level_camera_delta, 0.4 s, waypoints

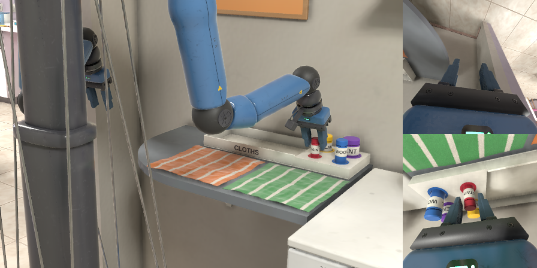R 336 494 1540, 26 90 36, -81 0 59, 37. L -314 434 1733, 15 95 27, -87 0 50, 48. Base. Camera 569, 0 29 96, 100 -1 0

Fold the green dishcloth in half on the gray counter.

R487471484498494500500 L553511479500504501500 B500500500
